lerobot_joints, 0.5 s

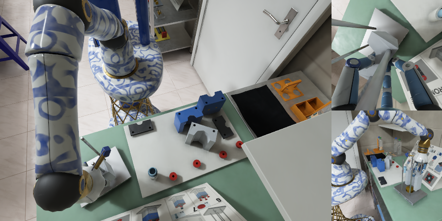R joints 20 41 4 79 -9 70 -27, 536 -176 956, -18 -5 -98, 96 23 -18, 11, tips 0 -27 148, 5 4 145, -4 4 147. Torso joints 539. Base. Camera 672 -16 1535, -46 19 -87, 33 94 3
{"j1.pos": 20.3, "j2.pos": 40.7, "j3.pos": 4.5, "j4.pos": 78.9, "j5.pos": -8.9, "j6.pos": 69.9, "j7.pos": -26.5, "grip.pos": 7, "thumb_x.pos": 0.0, "thumb_y.pos": -27.4, "thumb_z.pos": 147.5, "index_x.pos": 5.3, "index_y.pos": 4.2, "index_z.pos": 145.5, "middle_x.pos": -4.1, "middle_y.pos": 4.1, "middle_z.pos": 146.8, "t1.pos": 538.7, "forward.pos": 0.0, "left.pos": 0.0, "turn_left.pos": 0.0}

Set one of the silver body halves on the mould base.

{"j1.pos": 19.4, "j2.pos": 44.2, "j3.pos": 3.8, "j4.pos": 77.5, "j5.pos": -9.6, "j6.pos": 70.3, "j7.pos": -25.6, "grip.pos": 19, "thumb_x.pos": 0.0, "thumb_y.pos": 3.9, "thumb_z.pos": 131.2, "index_x.pos": -23.8, "index_y.pos": -13.6, "index_z.pos": 117.8, "middle_x.pos": 27.8, "middle_y.pos": -16.6, "middle_z.pos": 115.1, "t1.pos": 539.0, "forward.pos": 0.2, "left.pos": 0.1, "turn_left.pos": 0.0}
